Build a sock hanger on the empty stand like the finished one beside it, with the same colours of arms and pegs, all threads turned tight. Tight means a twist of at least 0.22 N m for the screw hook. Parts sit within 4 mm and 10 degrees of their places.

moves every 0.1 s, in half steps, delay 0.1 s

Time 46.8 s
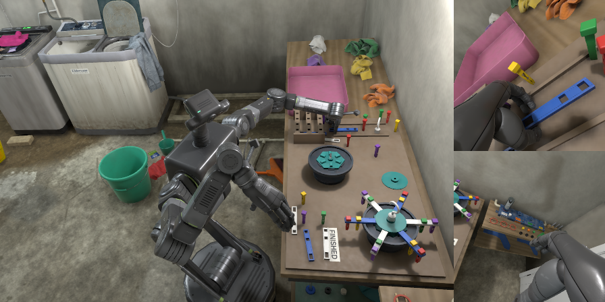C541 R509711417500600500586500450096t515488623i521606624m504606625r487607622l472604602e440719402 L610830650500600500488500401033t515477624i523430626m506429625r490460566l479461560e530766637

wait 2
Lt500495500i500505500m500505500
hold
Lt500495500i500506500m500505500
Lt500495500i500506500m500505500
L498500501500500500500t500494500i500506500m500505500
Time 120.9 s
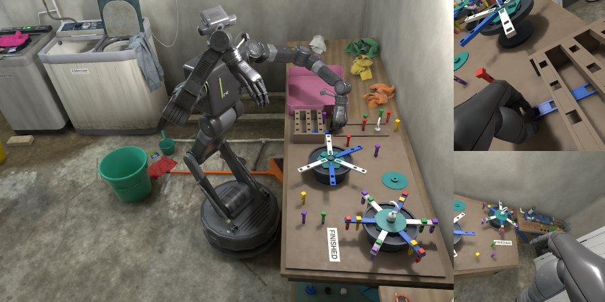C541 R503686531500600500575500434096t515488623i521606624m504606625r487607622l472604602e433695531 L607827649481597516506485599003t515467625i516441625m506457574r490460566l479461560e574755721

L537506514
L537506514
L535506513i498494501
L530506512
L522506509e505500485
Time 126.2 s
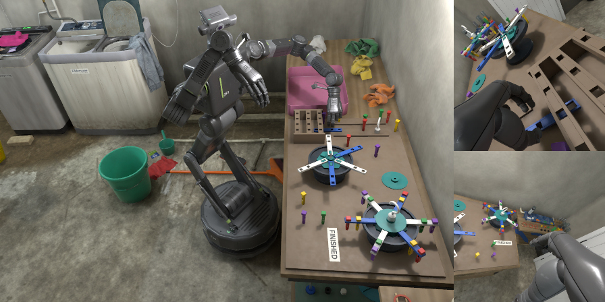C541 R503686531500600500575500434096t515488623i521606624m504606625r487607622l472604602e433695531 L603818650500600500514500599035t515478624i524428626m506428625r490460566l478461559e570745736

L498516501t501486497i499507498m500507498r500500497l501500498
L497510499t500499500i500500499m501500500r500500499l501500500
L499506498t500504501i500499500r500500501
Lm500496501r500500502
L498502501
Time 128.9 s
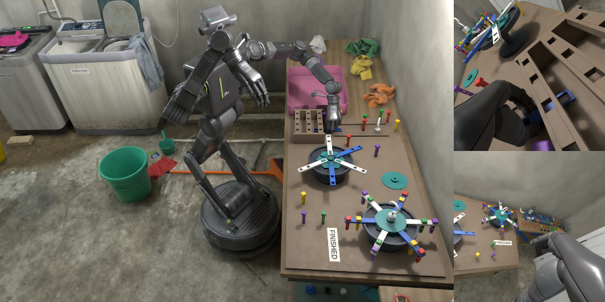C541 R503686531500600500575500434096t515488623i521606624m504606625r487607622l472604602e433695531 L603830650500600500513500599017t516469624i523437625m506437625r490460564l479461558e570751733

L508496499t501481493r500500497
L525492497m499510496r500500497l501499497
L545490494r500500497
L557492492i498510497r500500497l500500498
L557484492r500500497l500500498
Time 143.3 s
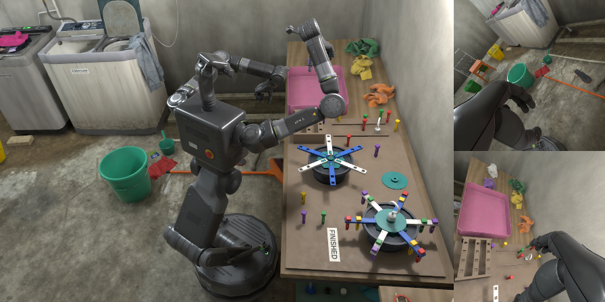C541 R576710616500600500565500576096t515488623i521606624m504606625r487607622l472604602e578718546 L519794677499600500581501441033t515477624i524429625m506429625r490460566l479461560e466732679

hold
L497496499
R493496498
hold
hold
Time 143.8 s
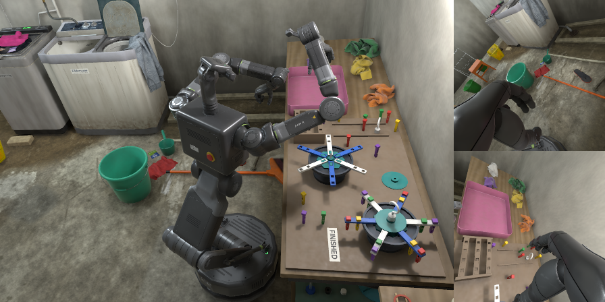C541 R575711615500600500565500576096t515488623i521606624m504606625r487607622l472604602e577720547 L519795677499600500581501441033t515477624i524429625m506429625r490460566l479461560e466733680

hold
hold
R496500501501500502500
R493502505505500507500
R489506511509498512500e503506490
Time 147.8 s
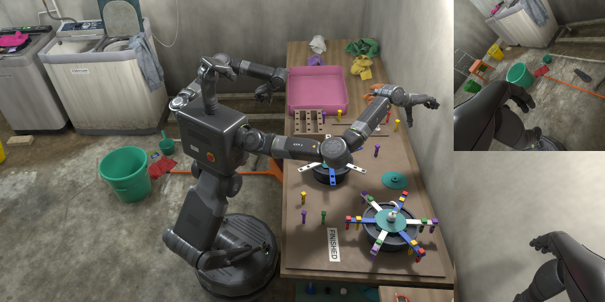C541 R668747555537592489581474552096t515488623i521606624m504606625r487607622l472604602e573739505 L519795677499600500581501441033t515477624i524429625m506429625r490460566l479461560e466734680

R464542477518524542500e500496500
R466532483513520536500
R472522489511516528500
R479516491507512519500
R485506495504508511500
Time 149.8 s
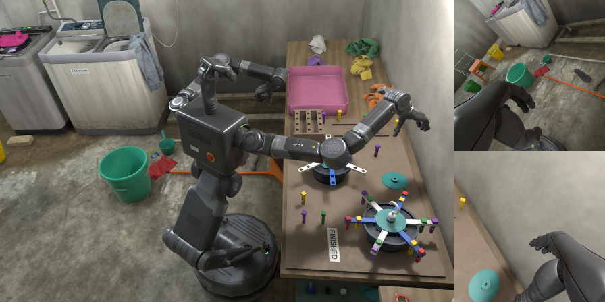C541 R658758550500600500595500532096t515488623i521606624m504606625r488600623l472602604e573739504 L519795677499600500581501441033t515477624i524429625m506429625r490460566l479461560e466734680

Ri502500500r502440455l507437481
Rr503461449l506450456
Rl503477457
Rr501499488l500498475
Rr500500497l500500494
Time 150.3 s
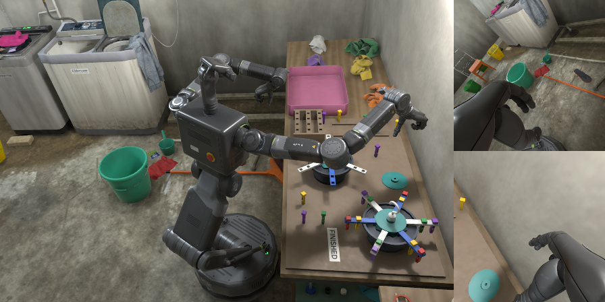C541 R658758550500600500595500532096t515488623i523606624m506606625r490539570l479538565e573739504 L519795677499600500581501441033t515477624i524429625m506429625r490460566l479461560e466734680

R496504500t500503501i501493501m500496500r500501496l500501496
R496530500t500509501i501487501m500490500
R496562500t500511501i500486501m500488500
R497588499501500502500t500512500i500488500m500488500
R497602499t500511500i500489500m500488500
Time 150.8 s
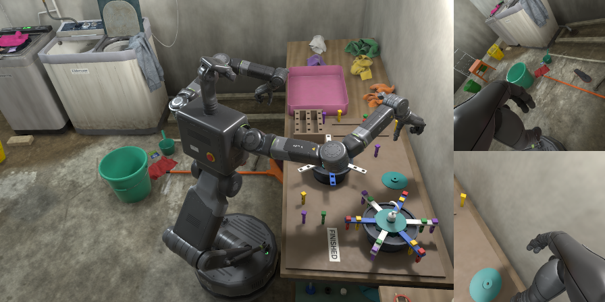C541 R658766550500600500595500532081t515498624i524592626m506596625r490540566l478539559e572741502 L519795677499600500581501441033t515477624i524429625m506429625r490460566l479461560e466734680

R496608500t500512500i500489500m500488500
R496606500t500514500i500489500m500488500
R496608500t500512500i500495500m500489500
R496608501t500504500i500496500m500495500
R496608501t500503500m500497500
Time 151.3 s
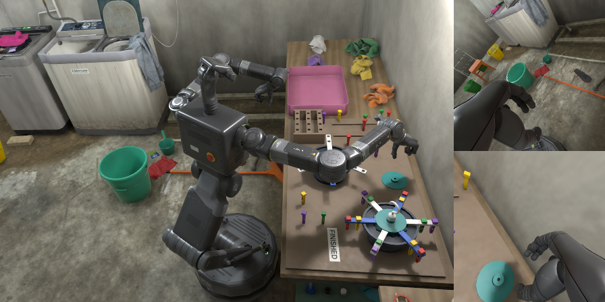C541 R658794550499600500595500532047t515516624i524577626m506578625r490540566l478539559e570748498 L519795677499600500581501441033t515477624i524429625m506429625r490460566l479461560e466734680

R496602501t500502500i500497500m500498500
R496592500t500499500i500499500m500499500
R496576500t500501500i500501500
R497550499i500501500
R497530499
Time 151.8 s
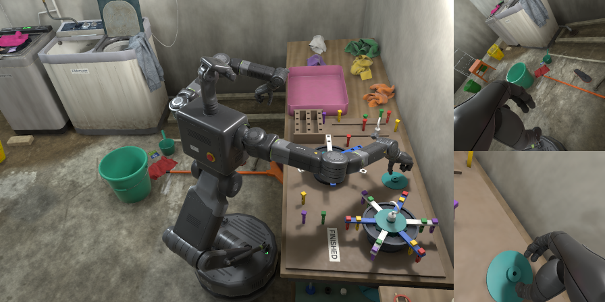C541 R657819550499600500595501532044t515517624i524576626m506576625r490540566l478539559e571751500 L519795677499600500581501441033t515477624i524429625m506429625r490460566l479461560e466734680

R496514500
R496506501
hold
hold
hold
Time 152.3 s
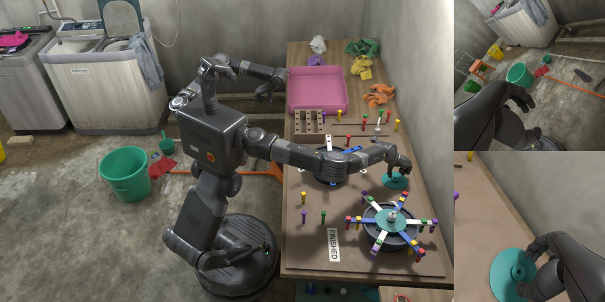C541 R657821551500600500595500532044t515517624i524576626m506576625r490540566l478539559e571751500 L519795677499600500581501441033t515477624i524429625m506429625r490460566l479461560e466734680

hold
hold
R496494501
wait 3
R497514499500502500500
R497530499500504500500
R497536499
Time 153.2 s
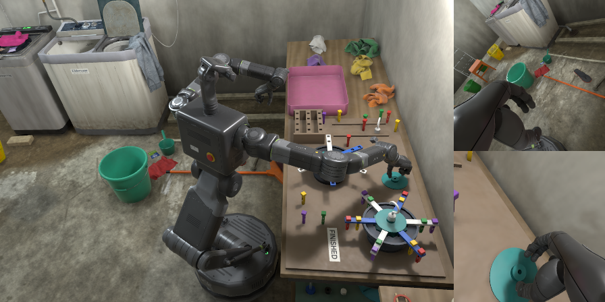C541 R657823551499600500595500531044t515517624i524576626m506576625r490540566l478539559e572751501 L519795677499600500581501441033t515477624i524429625m506429625r490460566l479461560e466734680

R497526499
R496514500499500498500
R496504501
hold
hold
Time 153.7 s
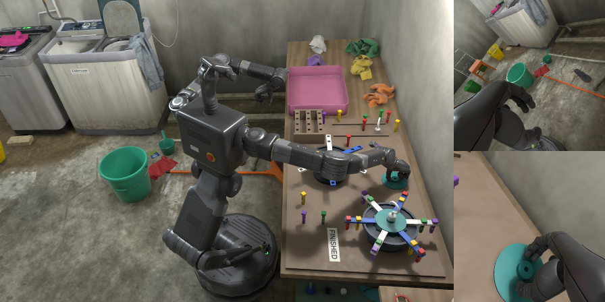C541 R657829551500600500595500530044t515517624i524576626m506576625r490540566l478539559e573752502 L519795677499600500581501441033t515477624i524429625m506429625r490460566l479461560e466734680

hold
Rt500505500i500494500m501495500
hold
Rt500505500i500494500m500495500
Rt500504500i500494500m500495500
Rt500504500i500494500m500495500
Rt500504500i500494500m500495500
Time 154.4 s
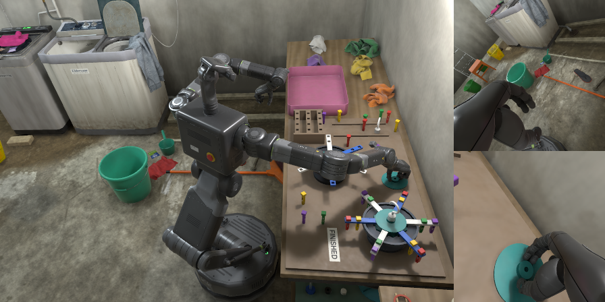C541 R657829551500600500595500530030t515523624i524568626m506569625r490540566l478539559e573752503 L519795677499600500581501441033t515477624i524429625m506429625r490460566l479461560e466734680

Rt500505500m500495500
Rt499500500i500499500m500495500
Rt500506499i499496499m500498499
Rt501514496i499492497m500495497r500500498l501500498
Rt501518495i499491497m499494497r500500497
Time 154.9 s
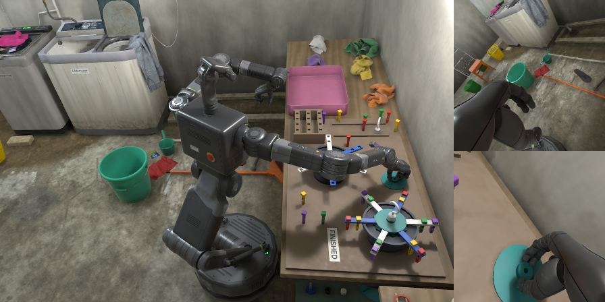C541 R657828551500600500595500530026t515524625i524565626m507565626r490540566l478539559e573752503 L519795677499600500581501441033t515477624i524429625m506429625r490460566l479461560e466734680

Rl501500497
R492478501t502516496i498491498m500493498r500500497
R484446504500496500500r500500497l501500498
R472414506500492500500t502516496i498490497r500500497l500500498
R462394508500488500500
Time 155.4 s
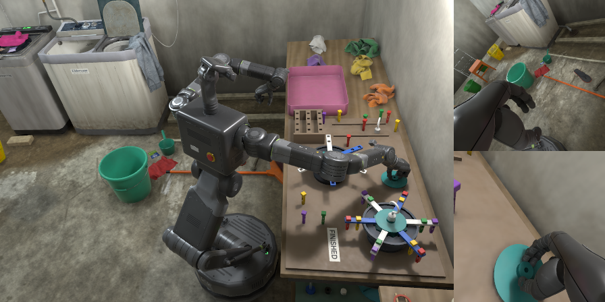C541 R656825551500600500595500531024t515526624i524564626m506565625r490540562l479539556e571752500 L519795677499600500581501441033t515477624i524429625m506429625r490460566l479461560e466734680

R453388511500486500500t502518495i499489497m499492497r500500497l500500498
R448388515500484500500t503520494m499491496l500501498
R434402518500480500500t503522493i498488496m499490496r500501497l500501498
R417426523501474502500i498487496l500501498
R398448525499468503500e466522466
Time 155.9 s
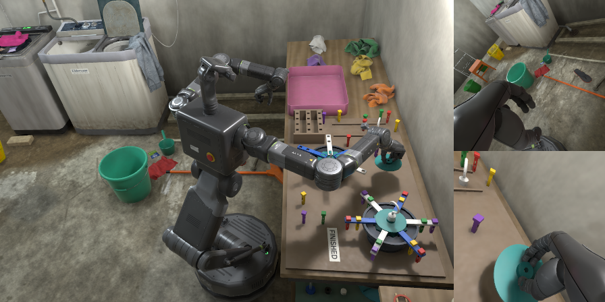C541 R643797555501600500589499545023t515526624i524564626m506564625r491540558l479540552e563753489 L519795677499600500581501441033t515477624i524429625m506429625r490460566l479461560e466734680

R387462529499464503500r499501499l500501499e464528467
R383470531500464500500e468528471
R382472533501462502500e468522471
R382480532501462502500i497487496r500502499e473516478
R382488533501462502500e473516478
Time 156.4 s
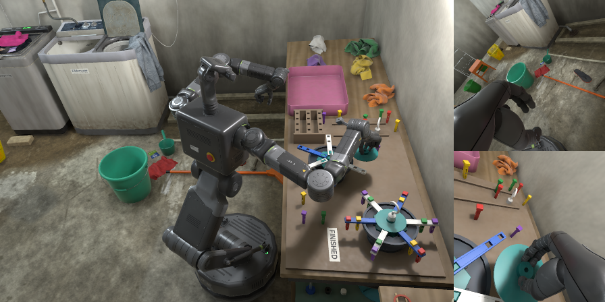C541 R616789562501600500572500569023t515526624i525564626m506564625r490541556l478541551e555759481 L519795677499600500581501441033t515477624i524429625m506429625r490460566l479461560e466734680

R384496533501464502500e477516485
R386498532499464503500e479518484
R403506526499470503500
R432518519501478502500
R464526511501488502500
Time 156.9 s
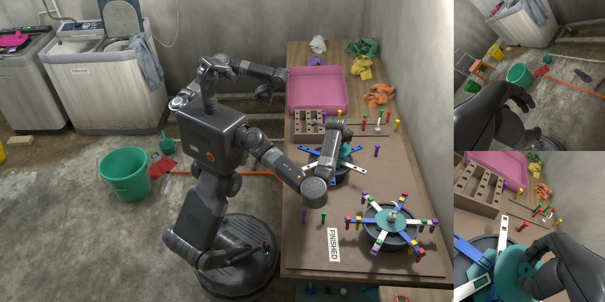C541 R590789569501600499550500587023t515526624i525564626m506564625r490543556l478541551e550762478 L519795677499600500581501441033t515477624i524429625m506429625r490460566l479461560e466734680

R485520506
R494512502
hold
hold
hold
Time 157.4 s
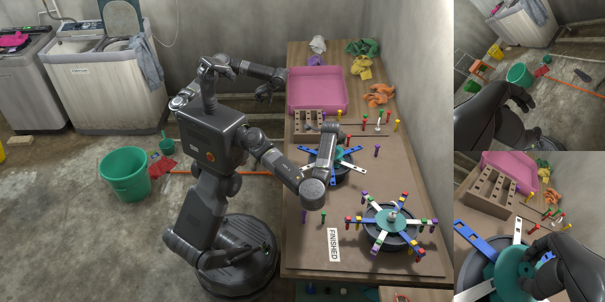C541 R587793570500600500546500589023t515526624i525564626m506564625r490543556l478541551e549762477 L519795677499600500581501441033t515477624i524429625m506429625r490460566l479461560e466734680

hold
hold
R499498503
hold
hold
R498498501
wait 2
R500500500503500501500
R500502500508500504500
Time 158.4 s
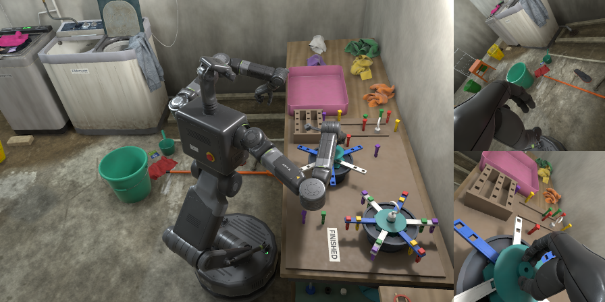C541 R587793570500600500546500589023t515526624i525564626m506564625r490543556l478541551e549762477 L519795677499600500581501441033t515477624i524429625m506429625r490460566l479461560e466734680

R498506501
R498510501
R498512501i497486495
R499510503
R498510501
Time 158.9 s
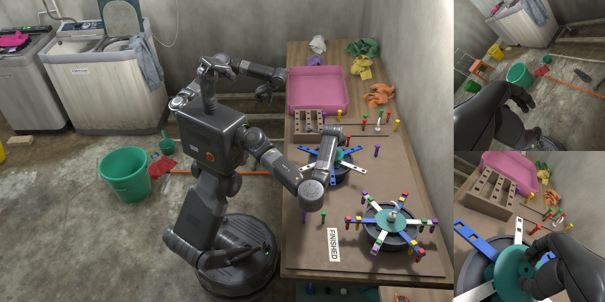C541 R587796570499600503546498589023t515526624i524564626m506564625r490543556l478541551e547763477 L519795677499600500581501441033t515477624i524429625m506429625r490460566l479461560e466734680

R498508501
R498506501
hold
hold
hold
R498510501
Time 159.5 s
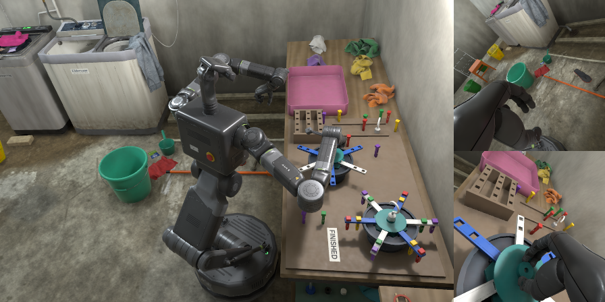C541 R587798570499600503546498589023t515526624i524564626m506564625r490543556l478541551e547763476 L519795677499600500581501441033t515477624i524429625m506429625r490460566l479461560e466734680

R498522501
R498524501
R498516501
R498508501
R498504501
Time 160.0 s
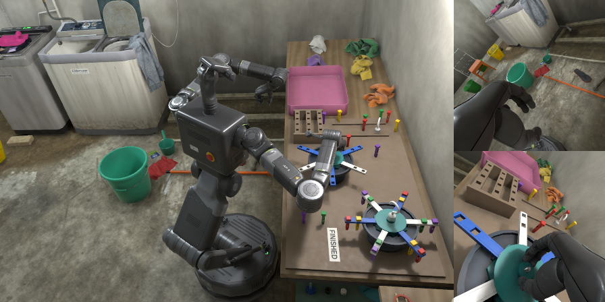C541 R587802570498600503546498589023t515526624i524564626m506564625r490543556l478541551e546763476 L519795677499600500581501441033t515477624i524429625m506429625r490460566l479461560e466734680

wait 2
Rt501511497i499493498m500496498
R498498501t500499500i500499500m500499500
Ri500501500m500501500
Rt500499500i500502500m500502500
Rt500499500i500502500m500503500
Rt500498500i500503500m500503500
Rt500492500i500510500m500509500r500498504l500499502
Rt500491500r500499504l501498505
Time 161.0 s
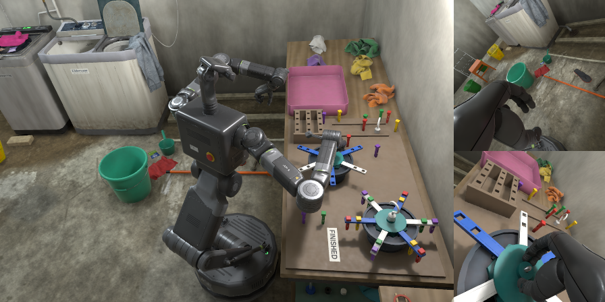C541 R587803570499600503546498589029t515523624i524567626m506567625r490543556l478541551e546763476 L519795677499600500581501441033t515477624i524429625m506429625r490460566l479461560e466734680

Rt500491500i500506499r500498507l500499504
Rm501502500
Rr500500503l500500502
R498496501r500500502
R498482501t501500500r500500502e500508500
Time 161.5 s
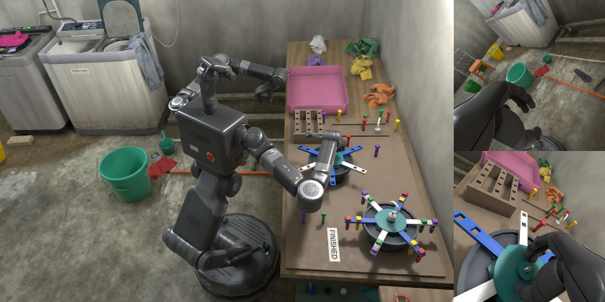C541 R587803570498600503546498589047t515513624i524575625m506575625r490541563l478540556e546763476 L519795677499600500581501441033t515477624i524429625m506429625r490460566l479461560e466734680

R498462501t500503500l500500502
R498450501t500505500r500500502
R498454501
R498468501l501500501
R498482501
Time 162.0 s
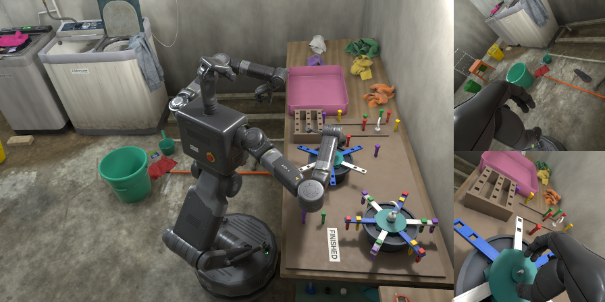C541 R587794570499600503546498589043t515517624i524575625m507575625r490541566l478540559e548763477 L519795677499600500581501441033t515477624i524429625m506429625r490460566l479461560e466734680

R498490501t500501500
Rl500499501
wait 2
Rt500499500i500502501
Rt500493501i498509502m499491497
Rt499482501i495519501m498478480
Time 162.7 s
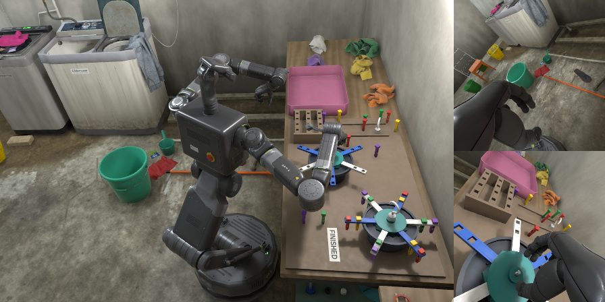C541 R587792570499600503546498589043t515518624i524577626m507575625r490541566l479539560e548763477 L519795677499600500581501441033t515477624i524429625m506429625r490460566l479461560e466734680

Rt500475500i495524499m499470461
Rt500477498i494521497m501479456
Ri495512497m501491474
Rm501499488
Rm500500495
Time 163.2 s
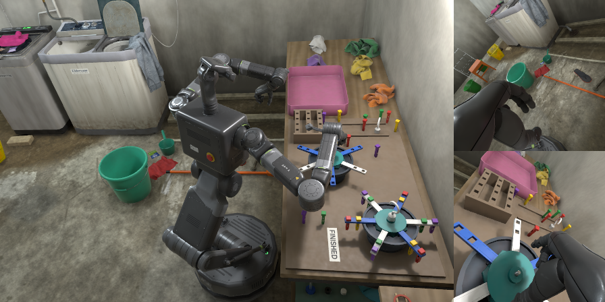C541 R587792570499600503546498589071t515489623i515605624m506543578r490541566l479539560e548763477 L519795677499600500581501441033t515477624i524429625m506429625r490460566l479461560e466734680

hold
R508494510501506502500t500505501i500495501m500500498
R529484526503516507500t500510501i500489501
R551482545506528511500t500512501i500488501
R573488563510538515500t500513500i500491499
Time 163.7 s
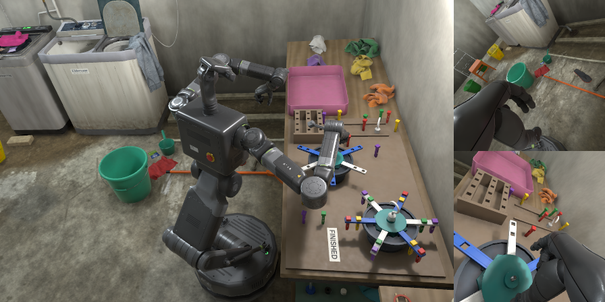C541 R591791573496600505553498585059t515495624i515596626m506544574r490541566l479539560e551761478 L519795677499600500581501441033t515477624i524429625m506429625r490460566l479461560e466734680

R582496572513542517500t500512500i500491499
R587500572515544516500t500512500i500489500
R584506571516546513500t500513500i500487500
R584512571518546513500t500501500i500496500
R582518570519546510500t500505500i500494500m500500499r500500499l500501499
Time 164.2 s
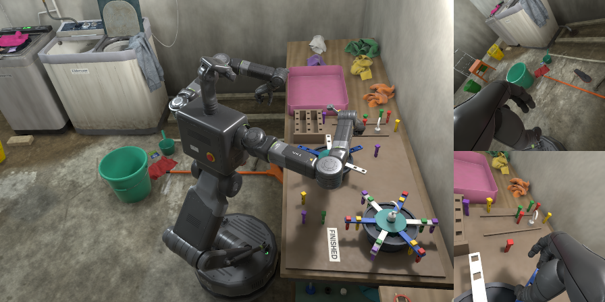C541 R611791591486597519580499560032t515514624i515579625m506544574r490541566l479539560e566751493 L519795677499600500581501441033t515477624i524429625m506429625r490460566l479461560e466734680

R582522570521546509500t500499500i500498500m500499500r500499500l500501500e543474569 Le503500501
R581522568520546507500t500503500i500496500m500500501e540478573
R581520568521546505500t500504500i500498500m500500501e538482578
R578524567521546505500t500501500i500499500e535488581
R579522569522546502500t501508499i501491499m500500498r500501499l501500499
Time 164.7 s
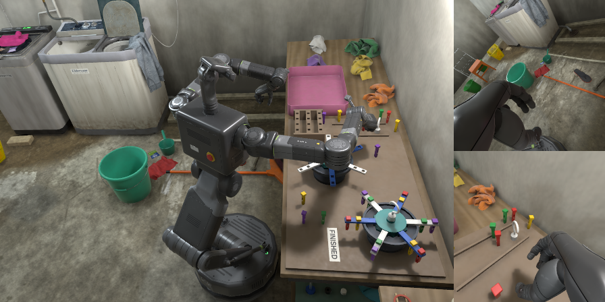C541 R635798611491590542598500522027t515517625i515575625m506543575r490540566l478540560e578745515 L519795677499600500581501441033t515477624i524429625m506429625r490460566l479461560e466734680

R580520570522546500500t500502500i500499500m500500499r500501500l501499500
R577522569522546500500t500506499i500495499r500500499l500499499
R577522569523546498500t499499500i499504500m500500501r500500501l500499500
R577524569522544496500e510522612
R564536557519538495500
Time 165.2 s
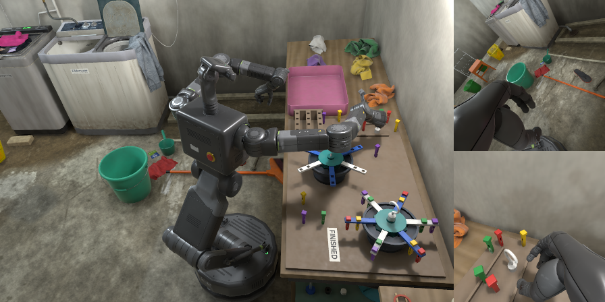C541 R653803627507582557599500487022t515521624i515572625m506543574r490540566l479539559e583747534 L519795677499600500581501441033t515477624i524429625m506429625r490460566l479461560e466734680

R540556538511526496500
R519574516506514498500
R506576504
R499564498
R497546497
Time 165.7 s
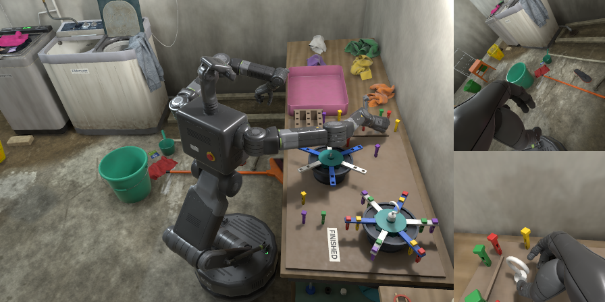C541 R662820634518577561596500472024t515520624i515574625m506543574r490540566l479538559e583758553 L519795677499600500581501441033t515477624i524429625m506429625r490460566l479461560e466734680

R497524499
R497512499
R496504501
R496500500
hold
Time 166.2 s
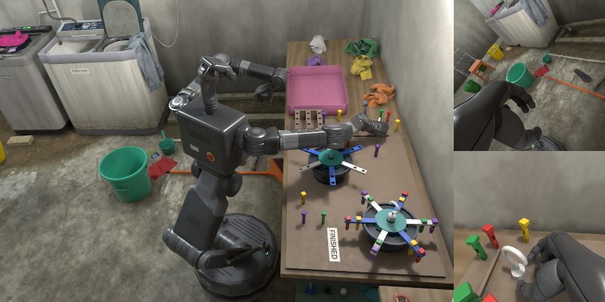C541 R662824634518577561596500472024t515520624i515574625m506543574r490540566l479538559e582761554 L519795677499600500581501441033t515477624i524429625m506429625r490460566l479461560e466734680

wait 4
R495494498
Re503496503
R497496499
hold
hold
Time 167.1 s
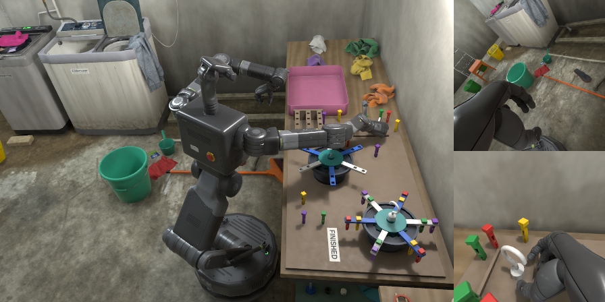C541 R662824634518577561596500472024t515520624i515574625m506543574r490540566l479538559e583760554 L519795677499600500581501441033t515477624i524429625m506429625r490460566l479461560e466734680

R500508511501502497500
R502522523
R503524525
R502516516
R501508508
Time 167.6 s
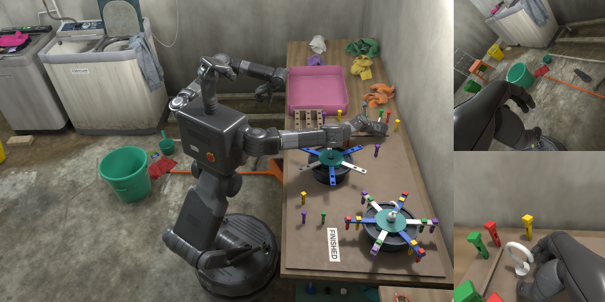C541 R663828638519576562596499471024t515520624i515574625m506543574r490540566l479538559e581764560 L519795677499600500581501441033t515477624i524429625m506429625r490460566l479461560e466734680

R499504503
hold
hold
hold
Rt500505500i500496500
hold
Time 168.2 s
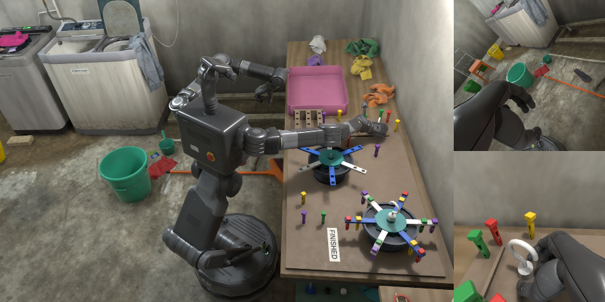C541 R663830639519576562596499471024t515520624i515574625m506543574r490540566l479538559e581765562 L519795677499600500581501441033t515477624i524429625m506429625r490460566l479461560e466734680

hold
Rt500504500i500497500
Ri500497500
Rt500503500i500497500
Rt500503500i500497500
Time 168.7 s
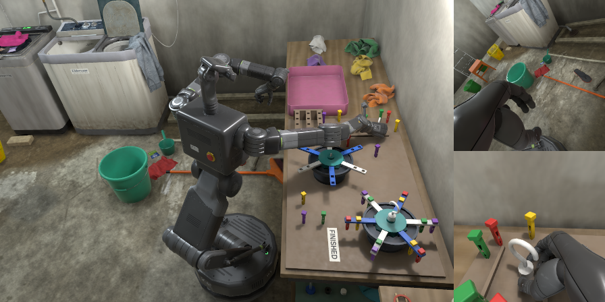C541 R663830639519576562596499471015t515526624i515569625m506543574r490540566l479538559e581765562 L519795677499600500581501441033t515477624i524429625m506429625r490460566l479461560e466734680

Rt500504500i500497500
Ri500497500
Rt500500499i499500500
Rt501507498i501492498m500500499r500500498l500501499
Rt501515495i502485495m500500497r500500497l501501498
